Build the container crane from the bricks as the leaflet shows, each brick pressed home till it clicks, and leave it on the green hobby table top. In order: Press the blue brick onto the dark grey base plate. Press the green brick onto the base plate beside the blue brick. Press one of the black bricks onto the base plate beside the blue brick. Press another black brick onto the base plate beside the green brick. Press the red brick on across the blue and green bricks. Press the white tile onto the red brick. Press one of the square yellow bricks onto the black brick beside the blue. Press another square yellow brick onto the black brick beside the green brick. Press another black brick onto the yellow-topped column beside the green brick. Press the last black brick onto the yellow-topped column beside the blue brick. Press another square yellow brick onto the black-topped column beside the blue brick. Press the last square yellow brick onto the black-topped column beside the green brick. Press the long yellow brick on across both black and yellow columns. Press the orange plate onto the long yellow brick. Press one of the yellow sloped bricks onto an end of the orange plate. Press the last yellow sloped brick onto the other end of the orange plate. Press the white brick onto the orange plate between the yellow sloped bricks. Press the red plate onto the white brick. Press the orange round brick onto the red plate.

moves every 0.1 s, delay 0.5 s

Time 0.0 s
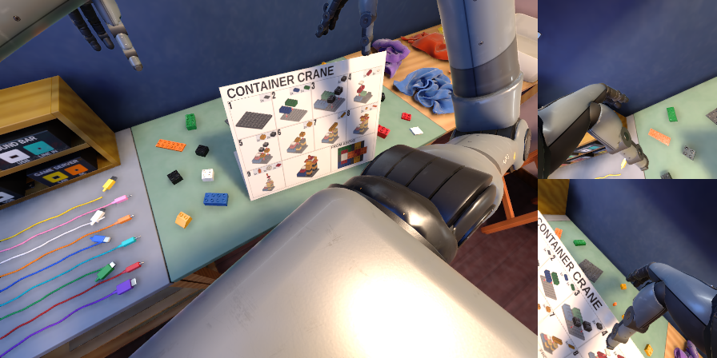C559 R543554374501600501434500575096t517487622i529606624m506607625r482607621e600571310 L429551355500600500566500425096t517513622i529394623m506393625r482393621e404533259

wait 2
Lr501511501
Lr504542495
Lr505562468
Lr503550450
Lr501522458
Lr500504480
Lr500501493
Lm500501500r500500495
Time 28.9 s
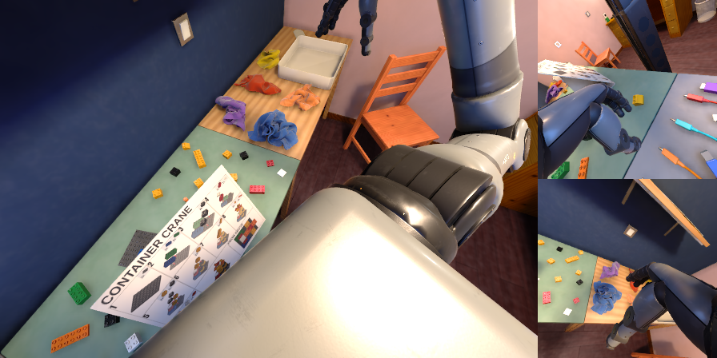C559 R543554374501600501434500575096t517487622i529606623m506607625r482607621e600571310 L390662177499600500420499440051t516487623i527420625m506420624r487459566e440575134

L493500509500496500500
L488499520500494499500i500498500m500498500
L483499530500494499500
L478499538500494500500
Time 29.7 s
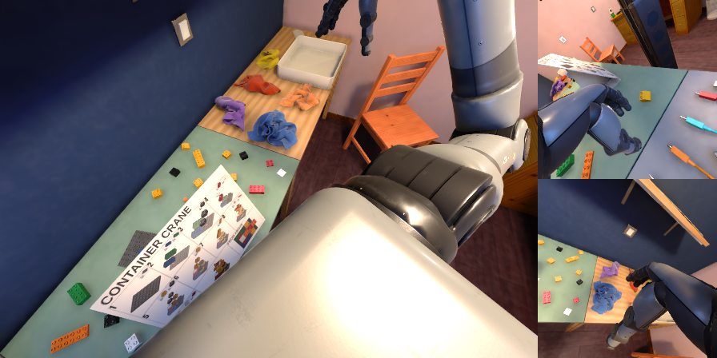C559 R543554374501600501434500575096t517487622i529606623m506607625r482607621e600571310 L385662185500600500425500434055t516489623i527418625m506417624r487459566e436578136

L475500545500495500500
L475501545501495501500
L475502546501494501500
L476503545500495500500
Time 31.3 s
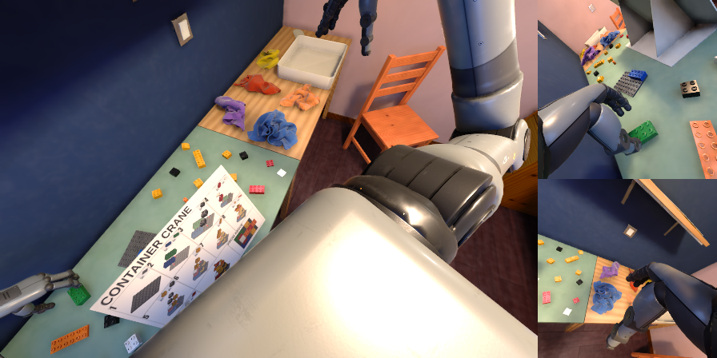C559 R543554374501600501434500575096t517487622i529606623m506607625r482607621e600571310 L348668253500600500440500420055t516489623i527418625m506417624r487459566e400597188

hold
hold
hold
hold
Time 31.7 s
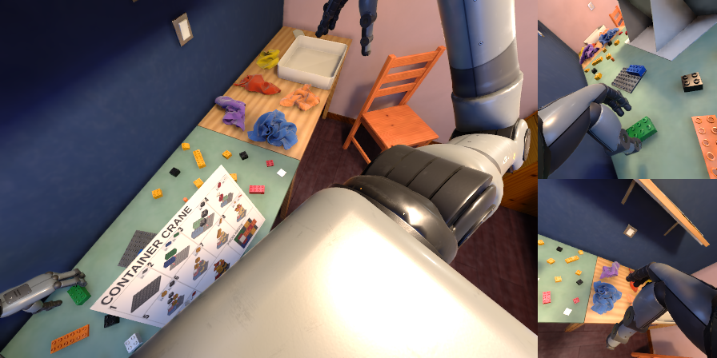C559 R543554374501600501434500575096t517487622i529606623m506607625r482607621e600571310 L347673253500600500440500420055t516489623i527418625m506417624r487459566e400598191

L499508498t501494500i500505500m500505500
L498515496500500501500
L498515497i500505500m500505500
L499512499t500496500i500505500m500505500
L500508500t500497500i500505500m500505500
L501504500t500497500i500505500m500505500
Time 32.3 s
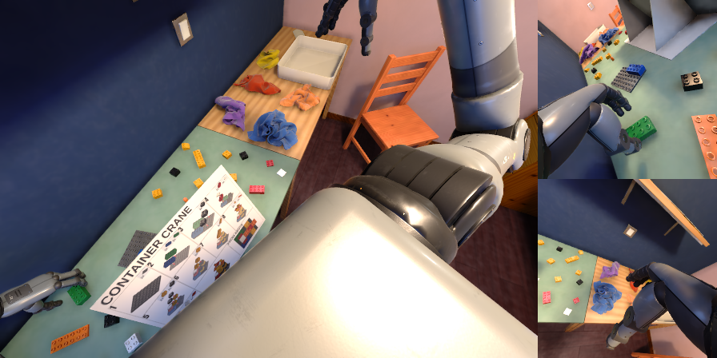C559 R543554374501600501434500575096t517487622i529606623m506607625r482607621e600571310 L347674253500600500440500420053t516488623i527419625m506418624r487459566e400598191

Lt500497500i500505500m500505500
L500500500t500496500i500505500m500505500
Lt500496500i500505500m500505500
Lt500496500i500505500m500505500
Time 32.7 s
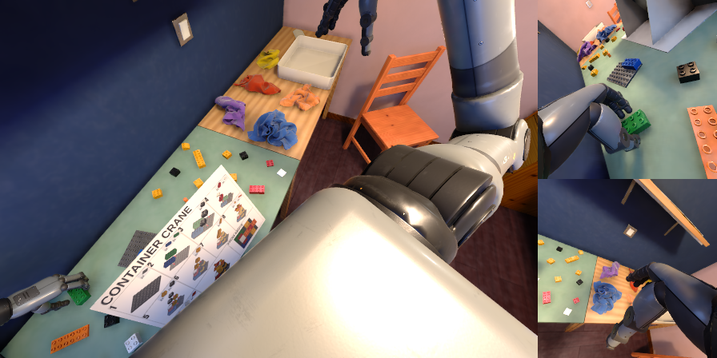C559 R543554374501600501434500575096t517487622i529606623m506607625r482607621e600571310 L347679252499600500440500420040t517482623i526426625m506426624r487459566e400599194

L500497500t500501500i500502500m500502500
L500493500t500496499
L500489500t500491498i500502499m500502499r500500498
L500488499t501488498i500504499m500503499r500500497
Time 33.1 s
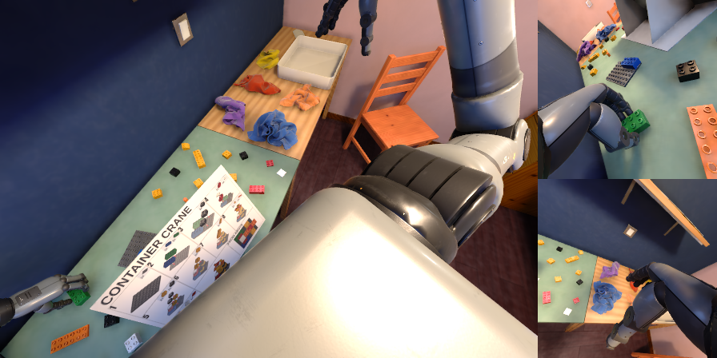C559 R543554374501600501434500575096t517487622i529606623m506607625r482607621e600571310 L346680252499600500440499420030t517478624i525431625m506431624r487459566e400599195

L500492499t501490498m500504498
Lt501490498i500506499m500506498r500500497
Lr500500497
hold
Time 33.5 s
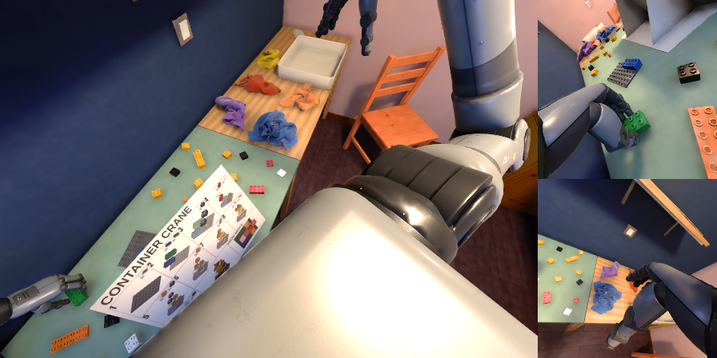C559 R543554374501600501434500575096t517487622i529606623m506607625r482607621e600571310 L347677253499600500440499420029t517477623i525432625m506432625r487459566e400598193

Lr500500497
hold
L500496500
L500489500r500499498
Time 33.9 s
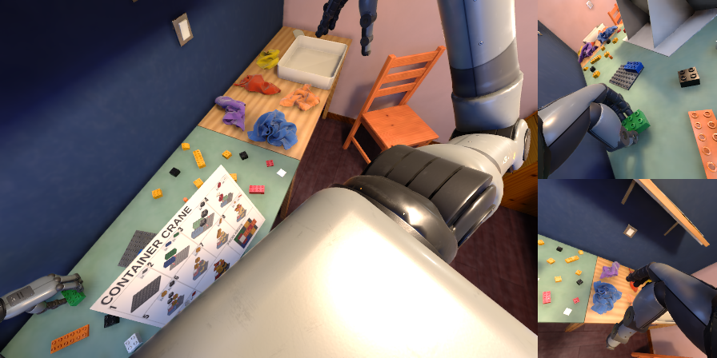C559 R543554374501600501434500575096t517487622i529606623m506607625r482607621e600571310 L347675252499600500440499420027t517476623i525433625m506433624r487459561e400598191

L498481496
L496476488
L494473480r500499499e497488478
L492470473
L491469469
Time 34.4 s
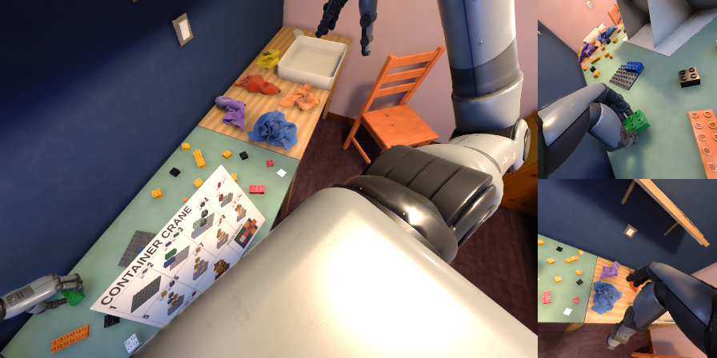C559 R543554374501600501434500575096t517487622i529606623m506607625r482607621e600571310 L347674252499600500440499420027t517476623i525433625m506433624r487459559e400598190

L491469469
L491473471
L492480474
L495492482
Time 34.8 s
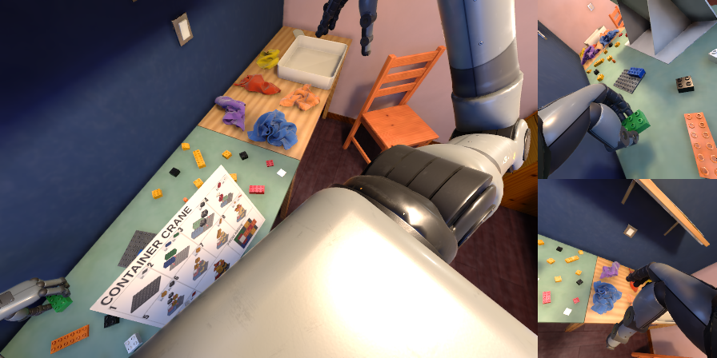C559 R543554374501600500434500575096t517487622i529606623m506607625r482607621e600571310 L345663246499600500440499420027t517476623i525433625m506433624r487458557e399593181

L497506491
L499511498
L500507500
hold
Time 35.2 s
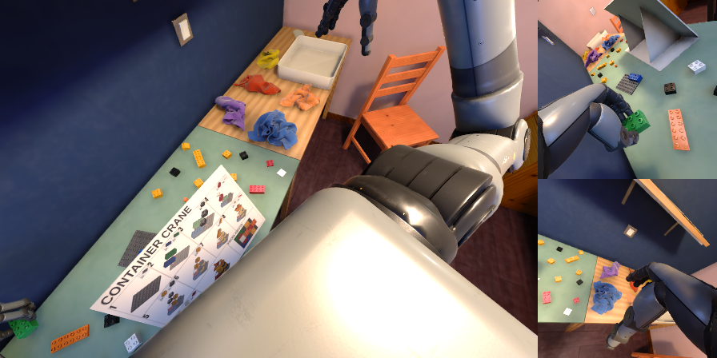C559 R543554374501600501434500575096t517487622i529606623m506607625r482607621e600571310 L341651234498600500440499420027t517476623i525433625m506433624r486457557e399588173

hold
hold
B499500497
B494500489
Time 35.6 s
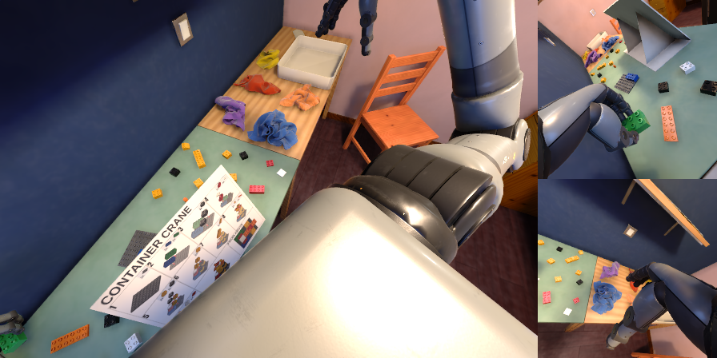C559 R543554374501600501434500575096t517487622i529606623m506607625r482607621e600571310 L340652230499600500440500420027t517476623i525433625m506433624r486457557e400588173

B488500476
R503499498 L502499500 B481501462
R505499497 L503498500 B476501450
R505499498 B471502442
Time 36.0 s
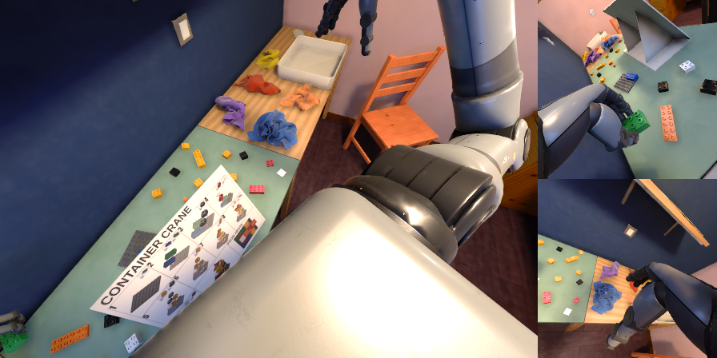C559 R543554374501600501434500575096t517487622i529606623m506607625r482607621e600571310 L340652230499600500440499420027t517476623i525433625m506433624r486457557e399588173

R503500499 L501499500500501500500 B467502436
B464502430
L500500500 B462503426
B461503423
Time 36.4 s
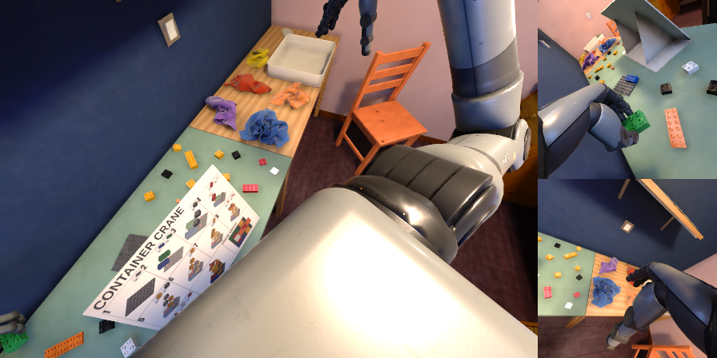C559 R543554374501600500434501575096t517487622i529606623m506607625r482607621e604571306 L340653230499600500440500420027t517476623i525433625m506433624r486457557e400588174

B460503423
B462503427
R500499499 B464503430
B467502436
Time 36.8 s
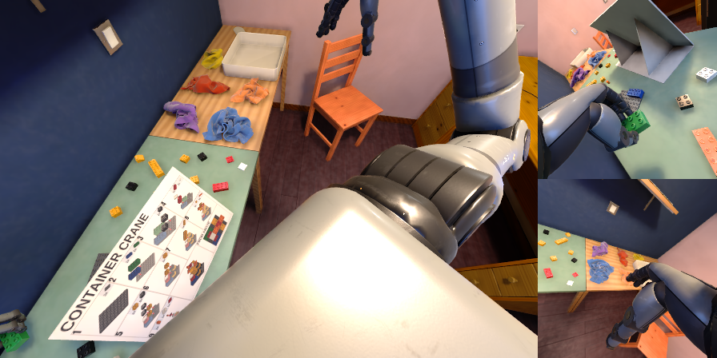C559 R543554374501600500434500575096t517487622i529606623m506607625r482607621e604571305 L340653230499600500439500421027t517476623i525433625m506433624r486457557e399588175

B471502446
R497500500 B476501455
L498501499 B482501465
B488501477
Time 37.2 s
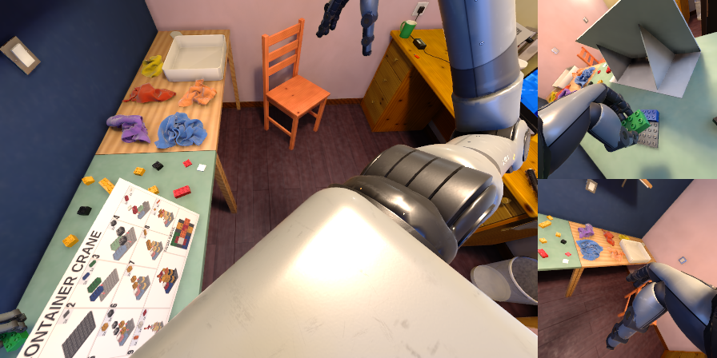C559 R543554374501600500434500575096t517487622i529606623m506607625r482607621e603571306 L340652231499600500439499421027t517476623i525433625m506433624r486457557e398588175

R497500502 L498501500 B494501488
R496500502 L499501500500499500500 B499501489
B501501478
R500501501 B500501461
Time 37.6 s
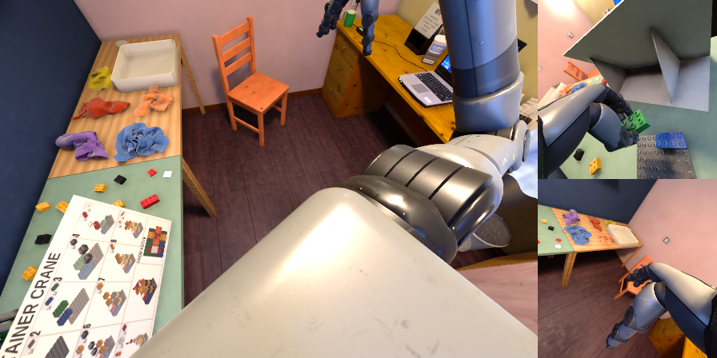C559 R543554374500600501434500575096t517487622i529606623m506607625r482607621e601571308 L340652231499600500439500421027t517476623i525433625m506433624r486457557e399588175

R503501500 L501499502 B500501453
B500501463
B501501483
R497499500 L499501498 B507501500
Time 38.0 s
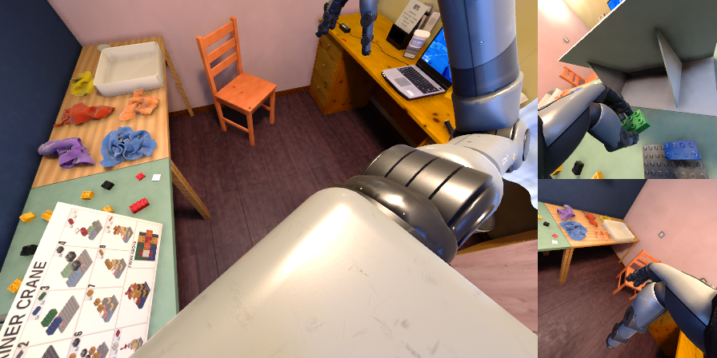C559 R543554374501600501434500575096t517487622i529606623m506607625r482607621e601571309 L340653230499600500440499420027t517476623i525433625m506433624r486457557e399588175

L497502497 B519501505
B533501502
B546500495
B555500492
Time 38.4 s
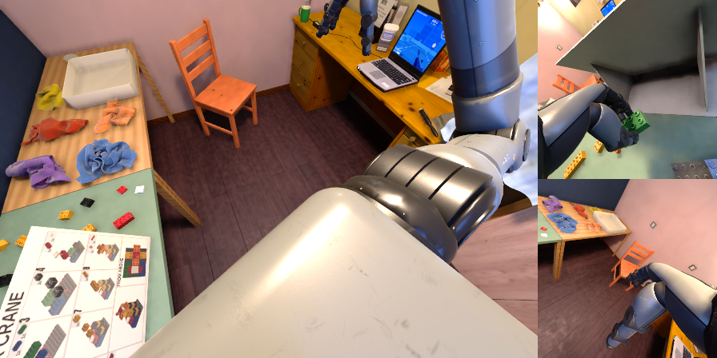C559 R543554374500600500434500575096t517487622i529606623m506607625r482607621e599571309 L339652230499600500440499420027t517476623i525433625m506433624r486457557e398588173

B560499494
R500501501 B561499496
B560499497
B555499498
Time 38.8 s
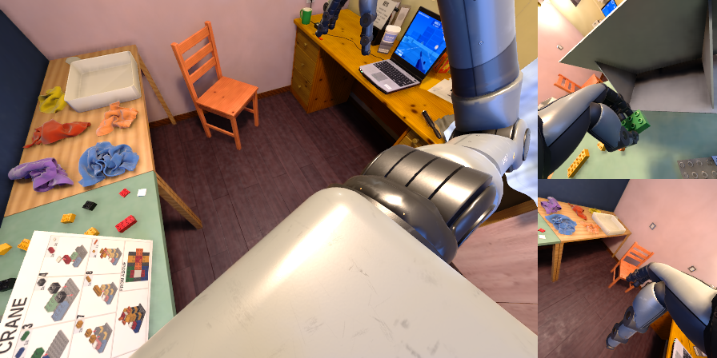C559 R543553374501600501434499575096t517487622i529606623m506607625r482607621e598571314 L340652231499600501440500420027t517476623i525433625m506433624r486457557e397588178

B547499498
Lt502490498 B536499499
B523499500
B510499500
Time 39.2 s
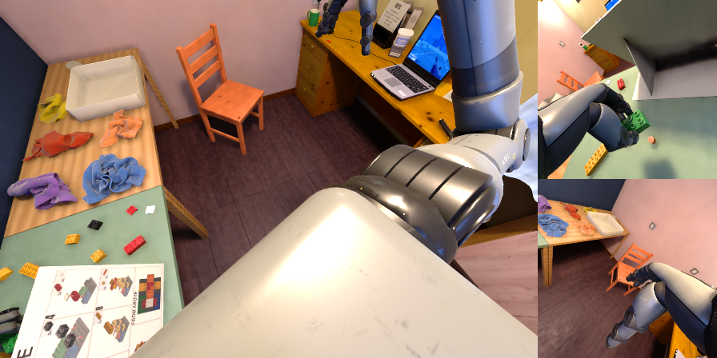C559 R543554374501600500434500575096t517487622i529606623m506607625r482607621e598571312 L340652230499600500440499420027t517476623i525433625m506433624r486457557e397588175

hold
hold
hold
hold
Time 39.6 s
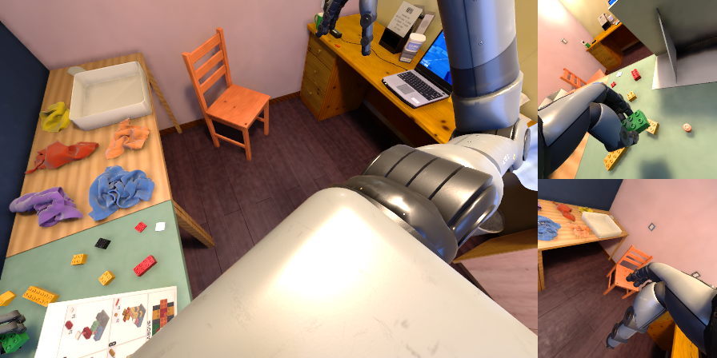C559 R543555374501600500434501575096t517487622i529606623m506607625r482607621e601571309 L340653229499600500440499420027t517477623i525433625m506433624r486457557e400588173

hold
hold
hold
hold
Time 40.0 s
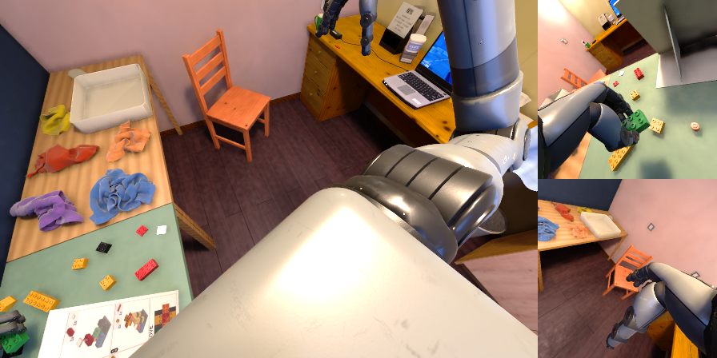C559 R543554374501600501434500575096t517487622i529606623m506607625r482607621e600571311 L340652230499600500440500420027t518477623i525433625m506433624r486457557e399588174

hold
B500500500
L501502496
L504505484500502500500
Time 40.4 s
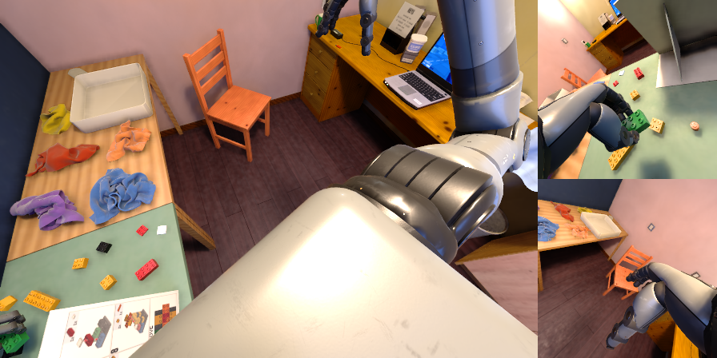C559 R543554374501600500434500575096t517487622i529606623m506607625r482607621e600571309 L340653230499600500440499420027t518477623i525433625m506433624r486457557e400588173

L507508468500503500500
L511511452500505500500
L516512440500506499500t500490498i500506498
L519511432499507499500
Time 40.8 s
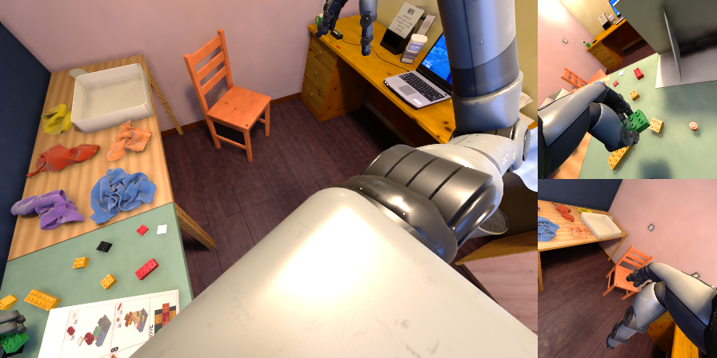C559 R543554374501600501434500575096t517487622i529606623m506607625r482607621e600571310 L340653230499600500440500420027t518477623i525433625m506433624r486457557e400588173

L522507428499509500500
L524503428500509500500
L524498432500509500500
L522494440500508500500
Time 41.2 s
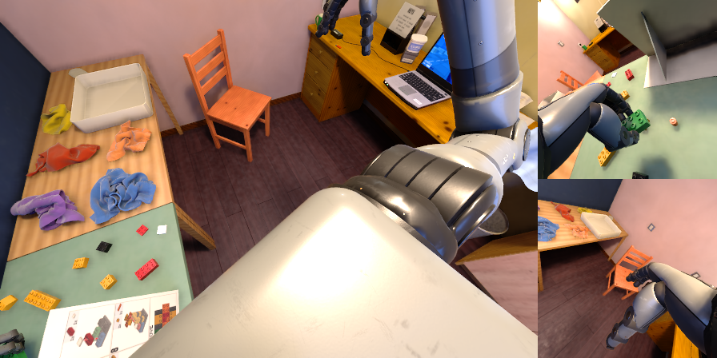C559 R543554374501600500434500575096t517487622i529606623m506607625r482607621e600571310 L343657214499600500435499424027t518477623i525433625m506433624r486457557e405587164

L519493452500507500500
L514494465499506499500
L508495478499504499500
L503497491
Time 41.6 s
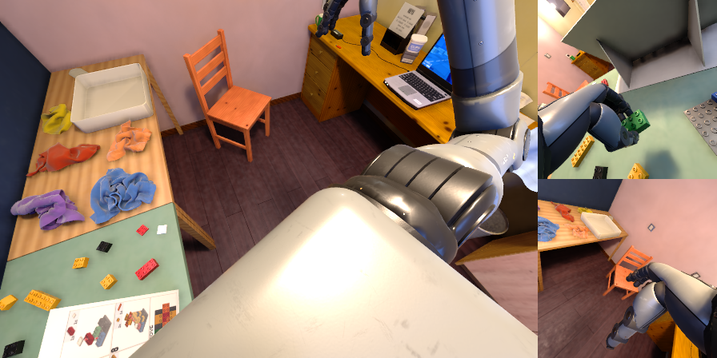C559 R543554374501600500434500575096t517487622i529606623m506607625r482607621e600571310 L353659184499600500426500432027t517477623i525433624m506433624r486457557e415582150

L501500498
hold
hold
L503492501
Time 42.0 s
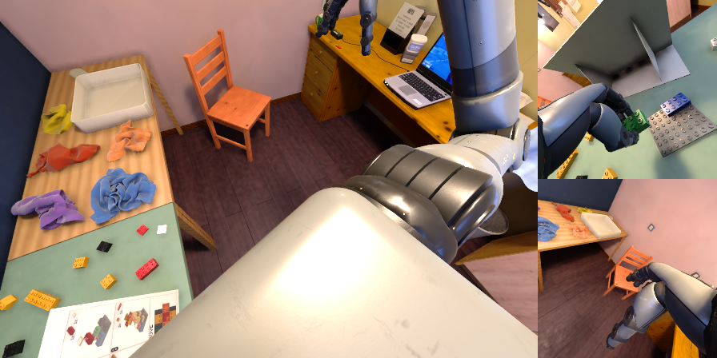C559 R543554374501600501434500575096t517487622i529606623m506607625r482607621e600571310 L360656165499600500420500440027t517477623i525433624m506433624r486457557e420577144

L506486500
L508495488500500499500
L509509474
L509519464
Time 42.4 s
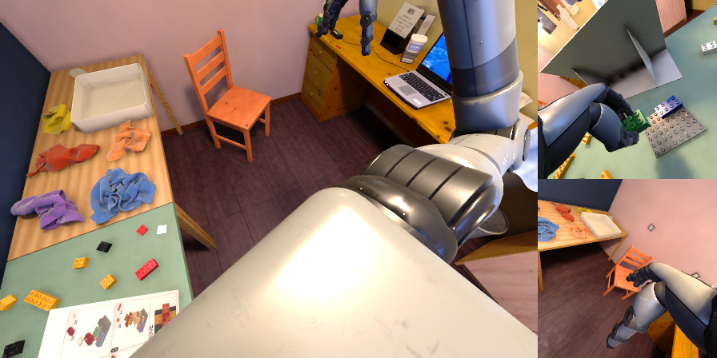C559 R543554374501600501434500575096t517487622i529606623m506607625r482607621e600571310 L361656163499600500420500441027t517477623i525433624m506433624r486457557e420577144

L508523461
L508525465
L507524472500501500500
L504522484
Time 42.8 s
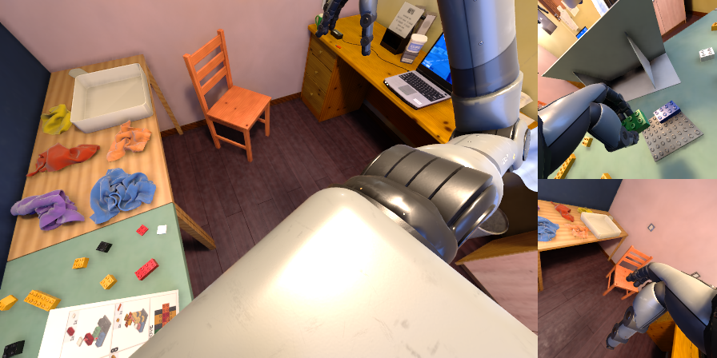C559 R543554374501600500434500575096t517487622i529606623m506607625r482607621e600571310 L364655158500600500420500440027t517477623i525433624m506433624r486457557e422576141

L502521494
L501517498
L500512499
L500508500
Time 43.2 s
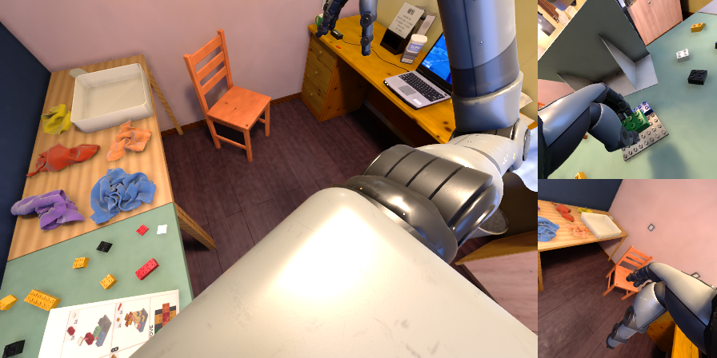C559 R543554374501600501434500575096t517487622i529606623m506607625r482607621e600571310 L367665143501600501419501441027t517477623i525433624m506433624r486457557e422580144

L500505501
L500502500
hold
hold
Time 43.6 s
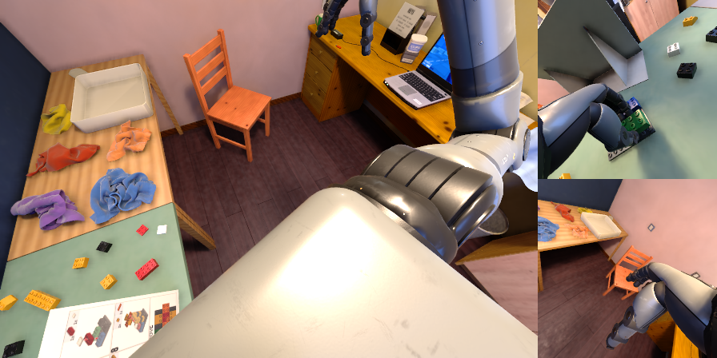C559 R543554374501600501434500575096t517487622i529606623m506607625r482607621e600571310 L368673141501600501419501441027t517477623i525433624m506433624r486457557e420584147

L500500500
hold
hold
L500501501501500500500t501483496i499509498m500508497
